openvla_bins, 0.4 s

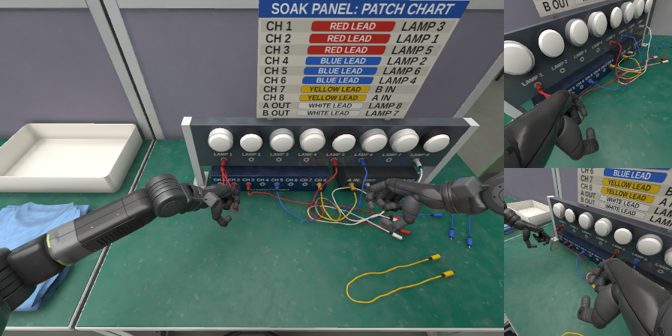R 275 110 523, -47 73 49, -30 -66 69, 13, tips 17 27 106, 17 67 108, 6 43 74, -10 40 66, -21 39 60. L -53 132 653, 37 74 55, -40 67 -62, 13, tips 18 -27 107, 17 -67 108, 7 -44 74, -10 -40 66, -21 -39 59. Base. Head 0 47. Camera 1485, 0 -68 -73

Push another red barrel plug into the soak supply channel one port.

128 128 128 128 128 128 35 128 128 128 128 128 128 128 128 128 128 128 128 128 128 128 128 128 128 128 128 128 35 128 128 128 128 128 128 128 128 128 128 128 128 128 128 128 128 72 128 128 128
